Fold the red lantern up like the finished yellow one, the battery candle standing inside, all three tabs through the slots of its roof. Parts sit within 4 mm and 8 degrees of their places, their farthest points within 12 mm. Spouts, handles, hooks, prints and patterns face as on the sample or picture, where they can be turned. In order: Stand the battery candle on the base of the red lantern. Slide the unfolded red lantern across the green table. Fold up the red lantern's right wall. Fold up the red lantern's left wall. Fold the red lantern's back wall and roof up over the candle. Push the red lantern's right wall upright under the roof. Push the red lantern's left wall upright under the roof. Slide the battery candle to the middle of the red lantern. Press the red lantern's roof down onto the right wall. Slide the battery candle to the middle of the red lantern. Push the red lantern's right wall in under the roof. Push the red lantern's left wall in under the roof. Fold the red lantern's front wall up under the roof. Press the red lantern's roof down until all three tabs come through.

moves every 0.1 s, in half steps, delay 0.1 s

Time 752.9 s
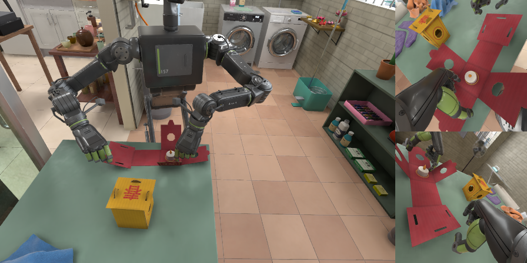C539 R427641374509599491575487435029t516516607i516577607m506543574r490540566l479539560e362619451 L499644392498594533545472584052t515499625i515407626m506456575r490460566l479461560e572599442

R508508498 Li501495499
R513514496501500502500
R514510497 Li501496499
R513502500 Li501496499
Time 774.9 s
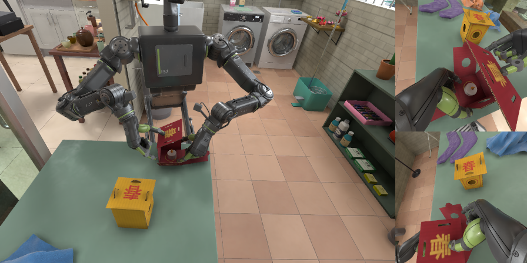C539 R476626380579559516481549415053t516500624i515592625m506543574r490540566l479539560e382621427 L496644393431568525501466594047t515497625i516413626m506456572r491459564l478461559e583616459

Lt500499499i499498499
Rt497503500
Rt497503501 Lt500501500i499496499
L502504504t500499500i499498500
Lt500500501i499496500
R501498502t497503500 Lt500502500i498495500m500500502r500500502l501500501
R499496503t497503500 Lt500502500i498494500
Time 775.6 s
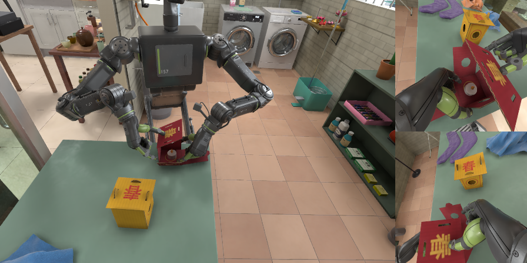C539 R476626380579559516481549415052t516501625i515592625m506543574r490540566l479539560e382621427 L496645393431568525501467594047t515497624i517413626m506456572r491459564l478461559e583616459

Li498493500
Li497492499
Li497491498
Li497490498
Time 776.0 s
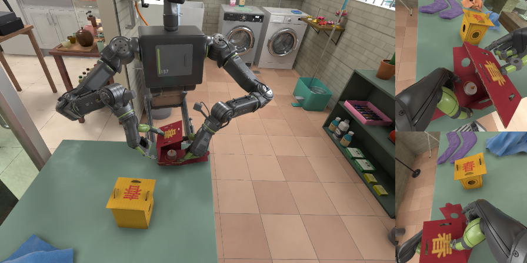C539 R475626380579559516481549415050t514503625i515592625m506543574r490540566l479539560e382621427 L496644393431568525501467594049t515498624i516412626m506456574r491460566l479461560e583616459

Rt500500499 Li497490498
Li497489498
R504498500 Li497489498
Rt501499500 L503506501501502497500i497488498
R504500500t501499500 L506506499503514496500i497489498
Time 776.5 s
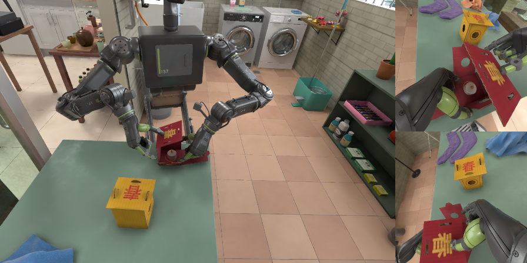C539 R476626380579559516481549415050t514503624i515592625m506543574r490540566l479539560e382621427 L496644393431568525501467594051t515499624i515409626m506456574r491460566l479461560e583616459

L508506498504522498500
R501498502t501499500 L506498499504516498500
L503490501
L501490502502502499500i497494498
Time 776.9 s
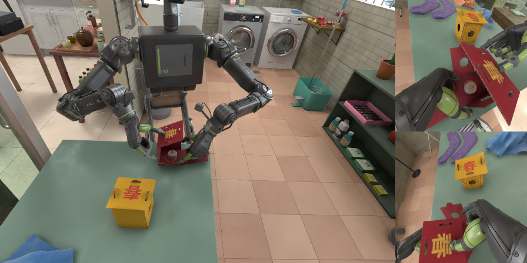C539 R476626380579559516481549415051t515502624i515592625m506543574r490540566l479539560e383621427 L497643393436569533511466593054t515499624i514403625m506456574r491460566l479461560e582614457

Li499500499
Li502506501
Li502507502
R501498502 Li502506502
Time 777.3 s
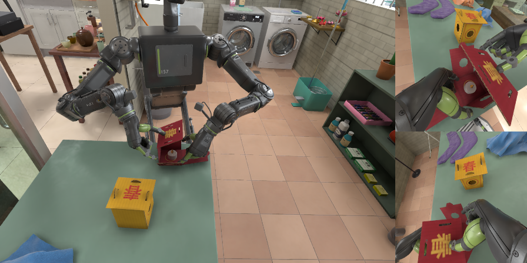C539 R476626380579559516481549415052t515501624i515592625m506543574r490540566l479539560e382621427 L497643393436569534512466593054t515499624i513403624m506456574r491460566l479461560e582614457

hold
L504496500t501498499i501505498
L521484497497504504500t501492494i501511487
R501500502 L539470488495510507500t501488486i501512483
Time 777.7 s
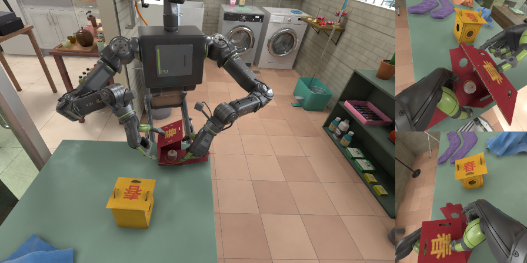C539 R476626380579559516481549415052t515501624i515592625m506543574r490540566l479539560e382621427 L498642393436569534513466593049t515497624i515410624m506456574r491460566l479461560e583613457

L552466465491518513500t500489484i501509485
L555470444488524517500t499497491i500503493
L538486428488526517500t499499497i499500500
L512502420486526518500t500496499i500503500m500500499r499500499l500500499
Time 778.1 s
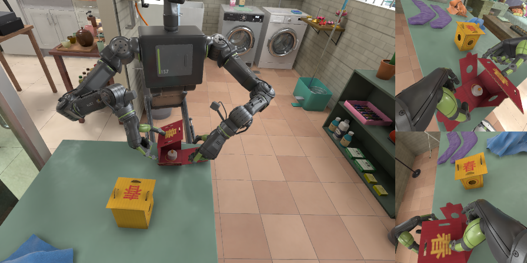C539 R476626380579559516481549415052t515501624i515592625m506543574r490540566l479539560e382621427 L509636384434564539529474592031t516486609i516422608m506456574r491460566l479461560e579612453

L479508430486526518500t501498497i500501499m500500501r499500500l499500500
Rt499501501 L457508448486524516500t500496500i501505498m500500499r500500499l500500499
L448500476486520513500t500500498i500499499m500500501r500500501l500500501
L453492501489516510500
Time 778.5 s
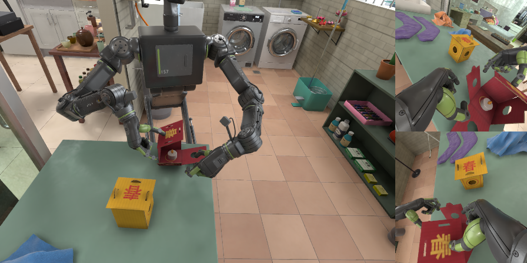C539 R476626380579559516481549415052t515501624i515592625m506543574r490540566l479539560e382621427 L503637370434560546550488586027t516483608i516425607m506456574r490460565l478461559e562612442

R502498504 L475484517487508504500
L492480529482502500500e536512523
L501478538477500498500
L499478543475500499500
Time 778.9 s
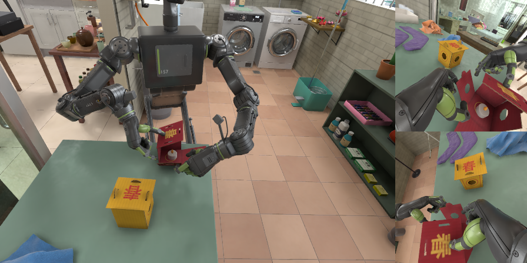C539 R476626380579559516481549415051t515501625i515592625m506543574r490540566l479539560e382621427 L498634374436564543555499584028t516483607i516423607m506456575r490460566l479461560e567614446

L498482546478498500500m500500499
Rt500500499 L496484546482500500500
L496490538489502501500
L500496522
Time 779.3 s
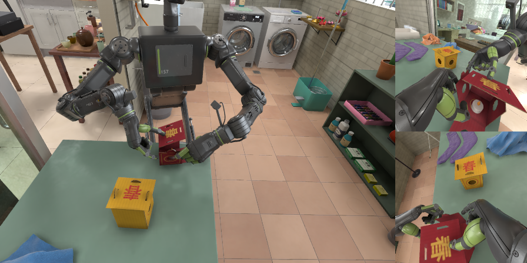C539 R476626380579559516481549415051t514502625i515592625m506543574r490540566l479539560e382621427 L497631383436570532555512583029t516483607i516422607m506456574r490460566l479461560e575618453

L501498511500500500500
hold
L501498502
hold
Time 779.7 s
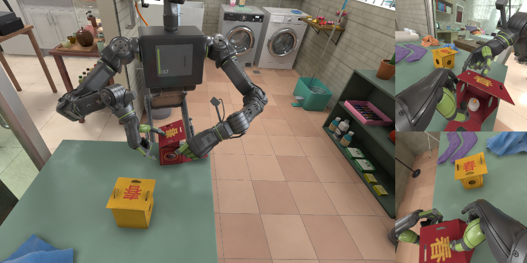C539 R476626380579559516481549415051t514501624i515592625m506543574r490540566l479539560e382621427 L497631384436570532555512583029t516483607i516422607m506456574r490460566l479461560e576618454

hold
hold
L502498495
L504500489
R498496501 L503500492
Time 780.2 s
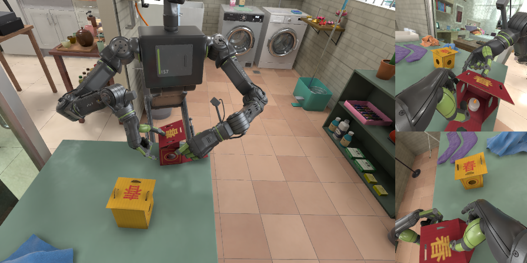C539 R476626380579559516481549415051t514501624i515592625m506543574r490540566l479539560e382621427 L497631383436570532555512583029t516483607i516422607m506456574r490460566l479461560e575618453

R496496502
hold
hold
hold
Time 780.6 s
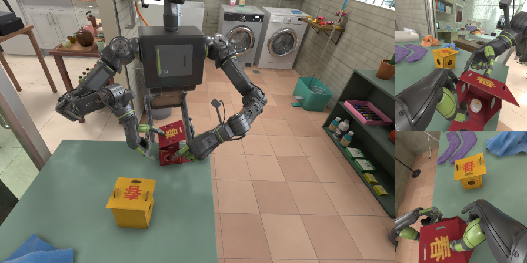C539 R475626380579559516481549415051t514501624i515592625m506543574r490540566l479539560e382621427 L497631383436570532555512583029t516483607i516422607m506456574r490460566l479461560e575618453

L499498507
L498498514
L498502519
L498506519
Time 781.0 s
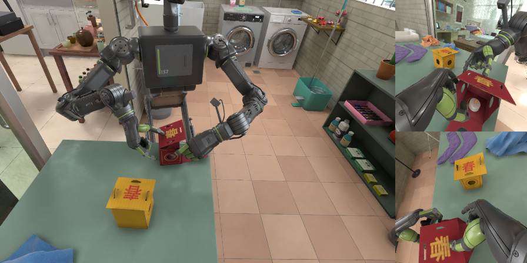C539 R475626380579559516481549415051t514501624i515592625m506543574r490540566l479539560e382621427 L497631385436570532555512583029t516483607i516422607m506456574r490460566l479461560e576619454

L498506514
hold
hold
hold
R501496502
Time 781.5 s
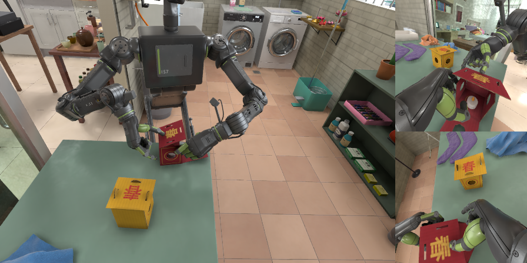C539 R475626380579559516481549415051t514501624i515592625m506543574r490540566l479539560e382621427 L496632386436570532555512583029t516483607i516422607m506456574r490460566l479461560e576619455

hold
L501496502
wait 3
R504502503
R506504504
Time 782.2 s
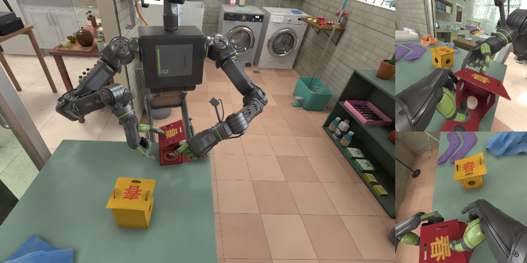C539 R475626380579559516481549415051t514501624i515592625m506543574r490540566l479539560e382621427 L496632386436570532555512583029t516483607i516422607m506456574r490460566l479461560e576619455

hold
hold
R498500501 L501498502
R496500502
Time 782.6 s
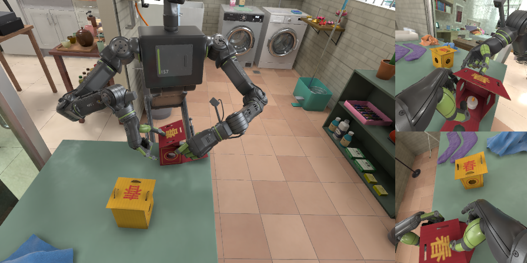C539 R476627380579559516481549415052t515501624i515592625m506543574r490540566l479539560e382622427 L496632386436570532555512583029t516483607i516422607m506456574r490460566l479461560e576619455

L502498504
L501498506
R501498502 L500500509
L500500509
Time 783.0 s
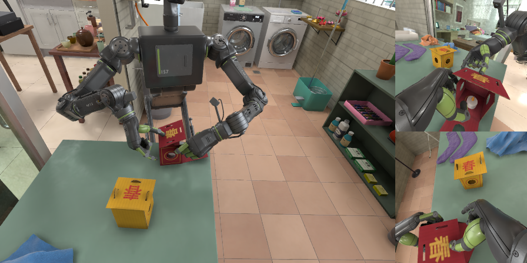C539 R476627380579559516481549415052t515501624i515592625m506543574r490540566l479539560e382622427 L496632387436570532555512583029t516483607i516422607m506456574r490460566l479461560e577620456

hold
L499500503
R501500502t500500501 Li500500501
hold
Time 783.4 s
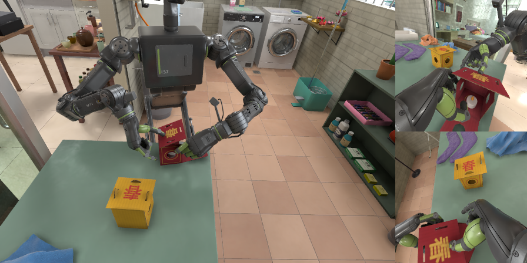C539 R476627380579559516481549415052t515501624i515592625m506543574r490540566l479539560e382622427 L496633387436570532555512583029t516483607i516422607m506456574r490460566l479461560e577620456

Rt500501501
R501498502
Rt500502500
R501500502
R501502502 Li500501499
R499504503
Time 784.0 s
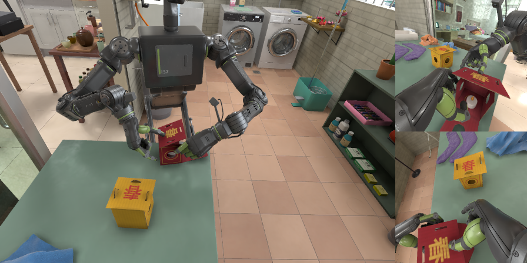C539 R475627380579559516481549415053t516500624i515592625m506543574r490540566l479539560e382622427 L496633387436570532555512583029t516483607i516422608m506456574r490460566l479461560e577620456

R496502502t499503500
R496500502t498504500
R496500500
Rt497505500
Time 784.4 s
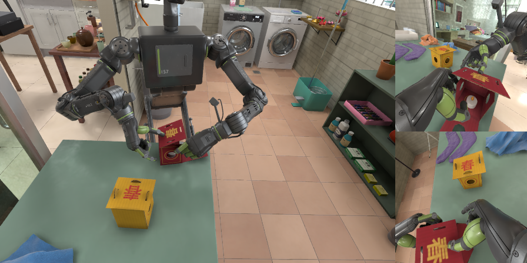C539 R475628380579559516481549415053t517500624i515592625m506543574r490540566l479539560e381622428 L496633387436570532555512583029t516483607i516423607m506456574r490460566l479461560e577620456

Rt496505500
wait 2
Rt496505500 L502498504
L500500504i500501500
Rt495505500 L500500504
L501500506
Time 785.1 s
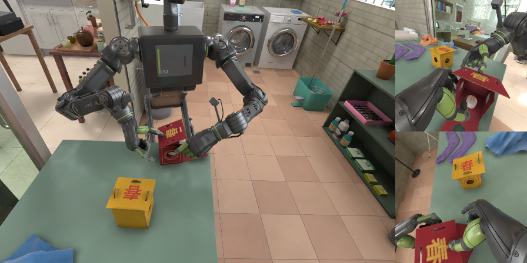C539 R474628380579559516481549415052t516501624i515592625m506543574r490540566l479539560e381622428 L496633387436570532555512583029t516483607i516422607m506456574r490460566l479461560e577620456

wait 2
Li500501501
Rt495506500
hold
Rt495506501 L497500504i500502500
R502502499 L498500505
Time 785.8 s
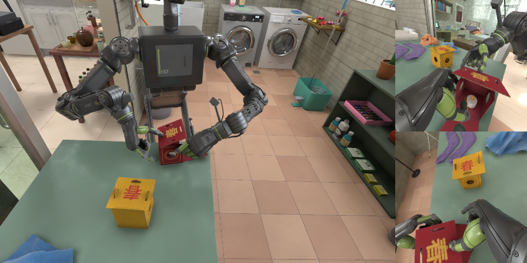C539 R474628380579559516481549415052t515501624i515592625m506543574r490540566l479539560e381621428 L496633388436570532555512583029t516483607i516422608m506456574r490460566l479461560e577620457

hold
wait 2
R499502503t497508500 L499498503
R495502504 L500498500
R493504504t497509500
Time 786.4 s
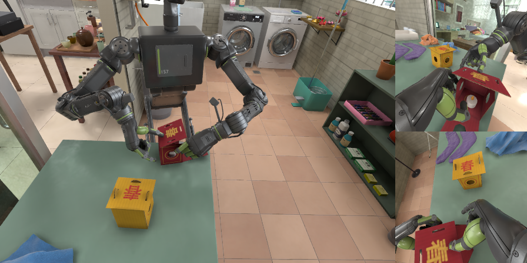C539 R474628379579559516481549415053t515500625i515592625m506543574r490540566l479539560e381621428 L496633388436570532555512583028t516483607i516423608m506456574r490460566l479461560e577620457

R491506500
R491506500
R494506501498500501500 Li500501499
hold
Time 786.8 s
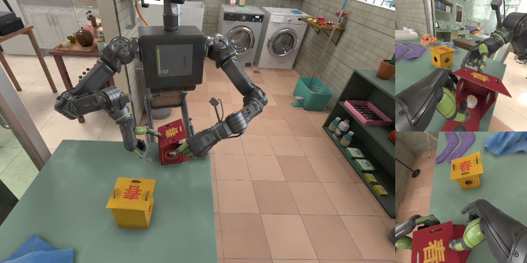C539 R472628379579559516481549415051t516502624i515592625m506543574r490540566l479539560e379621430 L496633388436570532555512583028t516483607i516423608m506456574r490460566l479461560e577620457

hold
L500498504
R501502502t495506500 L500500504i500500499
L500500504i500499500
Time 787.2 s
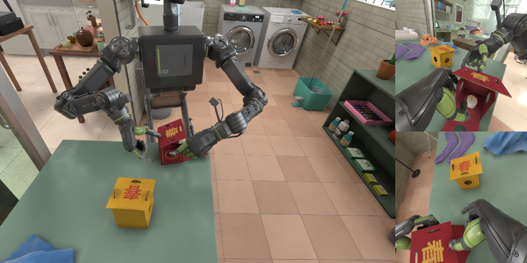C539 R472629379579559516481549415051t516502624i515592625m506543574r490540566l479539560e379621430 L496633388436570532555512583028t516483607i516423607m506456574r490460566l479461560e577620457

L500500504i500500501
Rt494506500
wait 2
L501494497
L502490490
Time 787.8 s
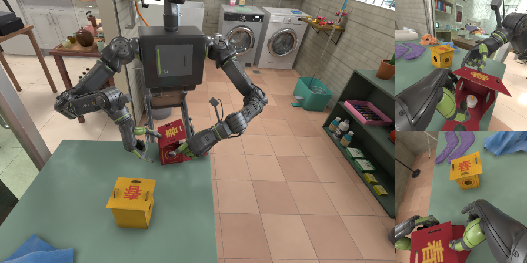C539 R472629379579559516481549415051t516502624i515592625m506543574r490540566l479539560e379621430 L496633388436570532555512583029t516483607i516422608m506456574r490460566l479461560e577620457

L504486485
L505488484
R504496503 L505492488
R506488504 L504498494
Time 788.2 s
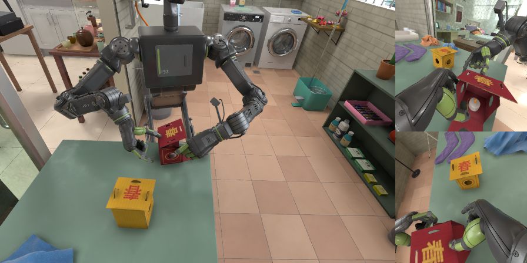C539 R472628379579559516481549415050t514502624i515592625m506543574r490540566l479539560e379621429 L497631384436570532555512583028t516483607i516423608m506456574r490460566l479461560e576619454

R511484508496506506500t495505499
R514484511496512511500
R519484511495514513500t500500499 L501498502
R519484511497512513500t503496500
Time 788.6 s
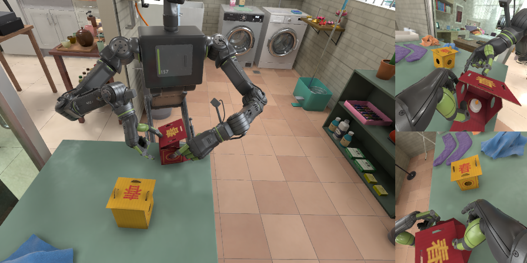C539 R475626380576564509472546416046t510507624i515592625m506543574r490540566l479539560e384620425 L497631384436570532555512583028t516483607i516423608m506456574r490460566l479461560e575619454

R523486511499508507500t505494501
R527492509499502503500
R521502507
R511510504
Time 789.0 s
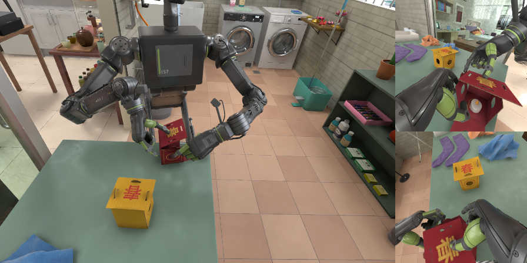C539 R480625382574567507467544417052t515501624i515592625m506543574r490540566l479539560e390621421 L497631384436570532555512583028t516483607i516423608m506456574r490460566l479461560e575619454

R504512505e497500504
R502512504
R502512504t496504500
Rt495506500
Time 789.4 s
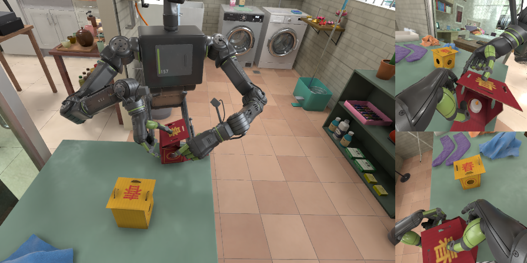C539 R480626382575566507468545417057t520496624i515592625m506543574r490540566l479539560e389621422 L497631384436570532555512583028t516483607i516423608m506456574r490460566l479461560e575619454

R502510504t493508500
Rt491509500
Rt490510500
Rt490510500
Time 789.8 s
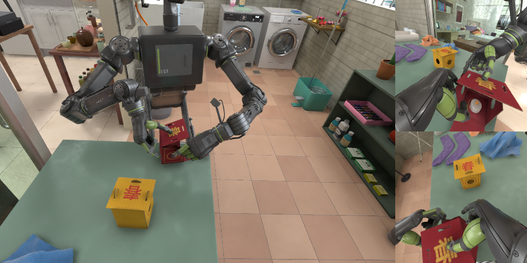C539 R480626382575566507468546417055t519498624i515592625m506543574r490540566l479539560e389621422 L497631384436570532555512583028t516483607i516423608m506456574r490460566l479461560e575619454

R504510503t489510500
Rt489511500
hold
Rt490512500
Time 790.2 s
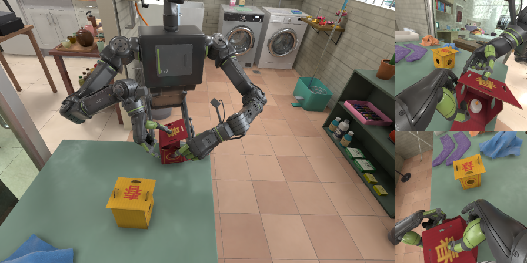C539 R480626382575565508468546417054t517498624i515592625m506543574r490540566l479539560e389621422 L497631384436570532555512583028t516483607i516423608m506456574r490460566l479461560e575619454

Rt490512500
R500512504t490513500
R495512503
R492512502t490514500
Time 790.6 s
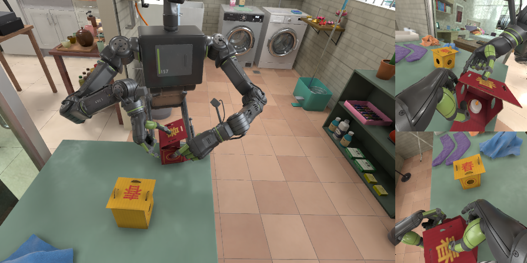C539 R479626382575565508468546417054t516499624i515592625m506543574r490540566l479539560e388621422 L497631384436570532555512583028t516483607i516423608m506456574r490460566l479461560e575619454

R492512502
R489510501
R489510501t489515500
hold
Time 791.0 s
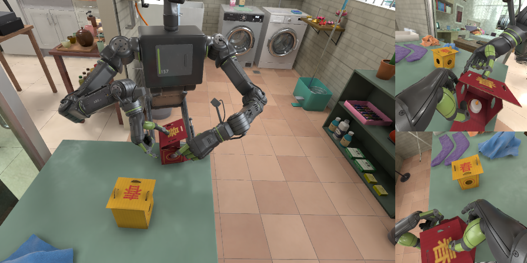C539 R477626381575566508468546417053t515500624i515592625m506543574r490540566l479539560e386620423 L497631384436570532555512583028t516483607i516423608m506456574r490460566l479461560e575619454

hold
Rt491514500
hold
Rt492513500
hold
L502498499
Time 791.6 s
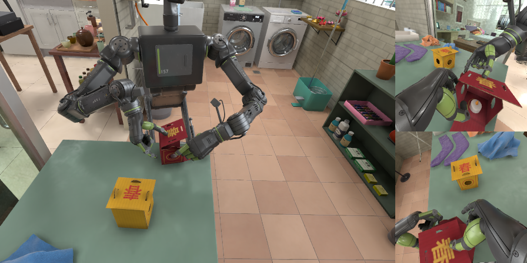C539 R477626381575566508468546417051t514502625i515592625m506543574r490540566l479539560e386620423 L497631384436570532555512583028t516483607i516423608m506456574r490460566l479461560e575619454

R499504503 L506502490
R497498504t493512499 L511508477
R494496510 L515512471
R488496521t495508499 L516514470
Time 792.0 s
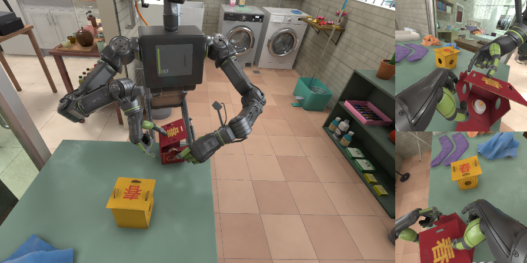C539 R476625382574566507468545417044t511508624i515592625m506543574r490540566l479539560e386620423 L499633379436570532555512583028t516483607i516423608m506456574r490460566l479461560e573618452

R484498539t497504500 L514514475
R484498553t499499500 L514512478t500504504i499495506e490492489
R486502554t500496500 L521496479497496499500t500508512i499487516e499486489
R493506544t500495500 L530474479494492501500t499514517i499486516
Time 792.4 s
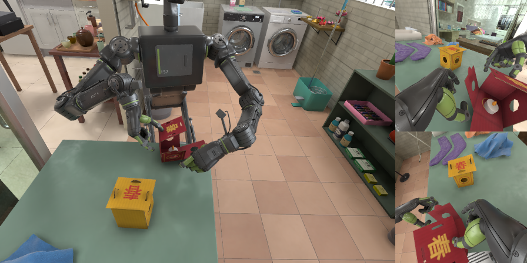C539 R473624391574566507467545417044t511509624i515592625m506543574r490540566l479539560e381619426 L503635374436570531554513583035t516487611i515417616m506456574r490460566l479461560e571616449

R502506528t500496500 L529444499491490500500t500511513
R510504515t501496500 L518424527489488501500t501506506
R509502509t501497500 L500422549489488501500
Rt501498500 L484432563492488502500t501502500
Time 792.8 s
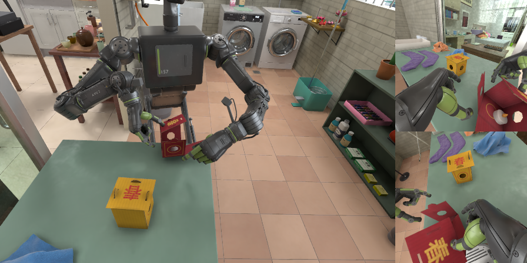C539 R473625394574567507468545417050t513503624i515592625m506543574r490540566l479539560e381620427 L506621377434572520547519586050t516497624i515408625m506456574r490460566l479461560e580614455

Rt500498500 L473442571492490502500t500502500
Rt501499500 L469452573492490502500t498502500e539488534
L468468562494492501500e529490528
L472484547494494501500e518494518
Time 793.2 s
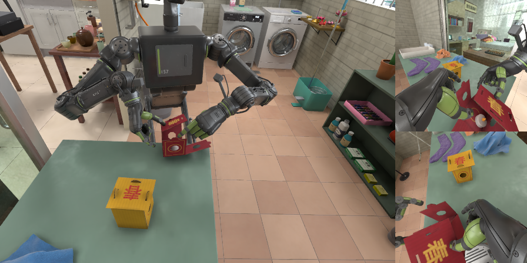C539 R473625394574567507468545417052t514501624i515592625m506543574r490540566l479539560e381620427 L500611391432573510539525588052t515499624i515408625m506456574r490460566l479461560e588612462

Rt501500500 L484494526e507502510
hold
R501498502 L499498503
L499498503
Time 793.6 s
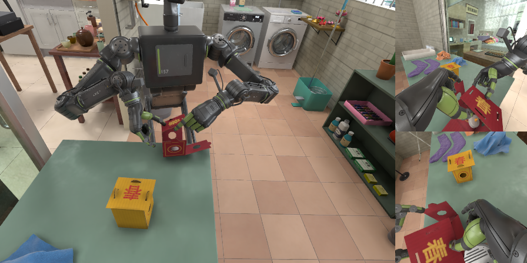C539 R473625394574567507467544417052t515501624i515592625m506543574r490540566l479539560e381620427 L497611394432573508538526589052t515499624i515408625m506456574r490460566l479461560e589612463

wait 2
R501498497 L501500497
R501498493 L503502492t501499500
R504498489 L504502485
R504498485 L504502480
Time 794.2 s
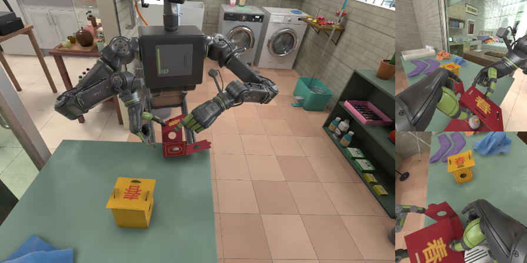C539 R474625393574567507467544417052t515501624i515592625m506543574r490540566l479539560e382620427 L498611393432573508538526589052t515499624i515408625m506456574r490460566l479461560e588612462

R504500480 L506502479
R504502480 L506504479
R505502482 L505506478
R505502482 L505506478
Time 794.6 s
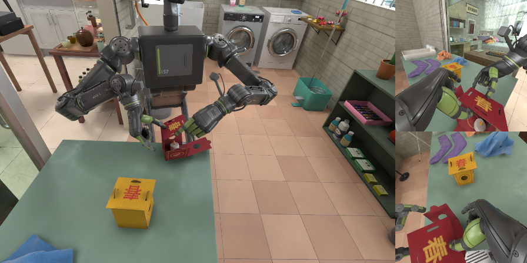C539 R474626389574567507468544417052t515501624i515592625m506543574r490540566l479539560e383620426 L499613388432572508539526588051t515498624i515408625m506456574r490460566l479461560e586612460

R505502482 L504506480
R504502485 L503506483
R501502488 L503506487
R501500493 L503504492
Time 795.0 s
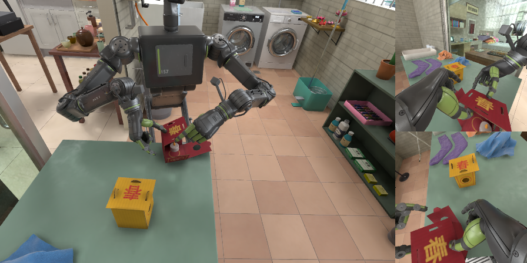C539 R475627385574567507468545417052t515501624i515592625m506543574r490540566l479539560e384621425 L499614383432572508539526589051t515498624i515408625m506456574r490460566l479461560e584613458

R501500497 L501500497
hold
L501498502
hold
Rt499501500 L504498503
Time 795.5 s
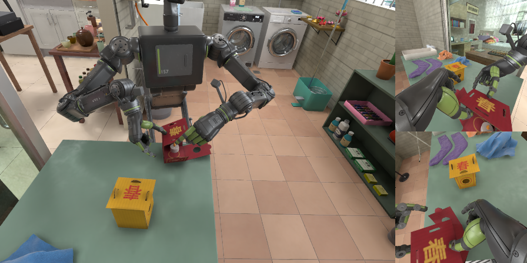C539 R475627384574567507467544417052t516501624i515592625m506543574r490540566l479539560e384621425 L500615382432573508538526588051t515498624i515408625m506456574r490460566l479461560e584613458

L513504505
L526510507
L529520510
L528530515499500498500
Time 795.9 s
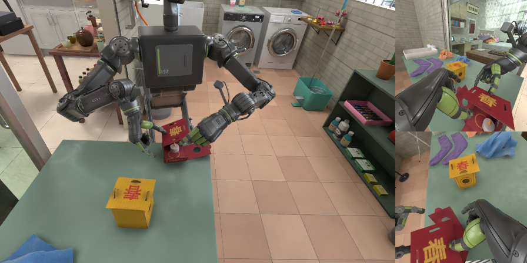C539 R475627384574567507467545417052t515501624i515592625m506543574r490540566l479539560e384621425 L504618383432573508538526589051t515498624i515408625m506456574r490460566l479461560e586614461

L532544524499502494500
R501498502 L536554536497504490500
L526556549497506490500
L509550560499506489500
